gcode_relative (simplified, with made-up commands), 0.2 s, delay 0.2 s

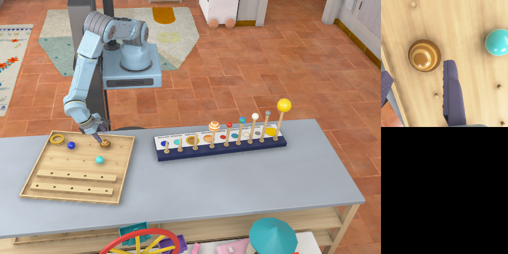R -120 -449 74, 41 -10 -91, -21 -98 1, 61. Camera 27 -1695 1199, 15 75 -65, 99 -15 5

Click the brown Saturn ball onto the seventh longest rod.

G91 G1 X9.7 Y0.3 Z-25.1
